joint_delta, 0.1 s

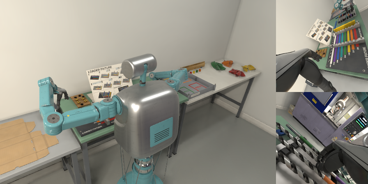R joints 97 68 -107 95 108 -112 -152, 327 -429 34, -15 0 -99, -99 -1 15, 10, tips 16 35 124, 23 61 126, 6 58 125. L joints 91 95 -62 109 115 -76 -29, 400 419 228, 0 0 -100, -71 71 0, 96, tips 15 12 123, 21 -106 124, 4 -106 125. Torso joints 274. Base. Camera -765 658 970, 69 -51 -50, -57 -82 5

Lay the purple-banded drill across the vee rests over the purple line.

R493498497495496510495501t500498501i500495500m500502501 L501498501500499499503500 B500500500
